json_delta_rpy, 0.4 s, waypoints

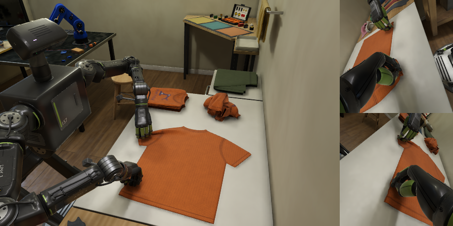R 387 -133 13, -1 0 -100, 7 100 0, 0, tips 16 60 114, 24 47 122, 5 51 122, -12 53 122, -28 55 109. L 330 157 15, -1 -1 -100, -38 93 0, 0, tips 16 -53 117, 25 -57 125, 4 -56 123, -12 -55 122, -28 -57 109. Base. Camera 729 -707 776, -23 80 -56, 96 27 -2

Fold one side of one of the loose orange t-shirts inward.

{"right": {"position": {"x": 0.3, "y": -0.2, "z": 0.0}, "thumb": {"thumb_x": -1.1, "thumb_y": -13.2, "thumb_z": 9.8}, "index": {"index_x": -3.0, "index_y": -0.1, "index_z": 2.4}, "middle": {"middle_x": -1.1, "middle_y": -4.5, "middle_z": 2.5}, "ring": {"ring_x": -0.1, "ring_y": -6.0, "ring_z": 0.1}, "little": {"little_x": -0.2, "little_y": -6.2, "little_z": 0.1}}, "left": {"position": {"x": 0.1, "y": 0.5, "z": -1.6}, "rotation": {"roll": 0.1, "pitch": 0.0, "yaw": 0.0}, "thumb": {"thumb_x": 3.8, "thumb_y": -22.2, "thumb_z": -13.9}, "index": {"index_x": -6.2, "index_y": 23.3, "index_z": -10.7}, "middle": {"middle_x": 0.0, "middle_y": 9.0, "middle_z": -3.0}, "ring": {"ring_x": 0.0, "ring_y": 3.0, "ring_z": 0.0}, "little": {"little_x": 0.0, "little_y": 2.4, "little_z": 0.0}}, "base": {"forward": 0.4, "left": -0.2, "turn_left": 0.0}}
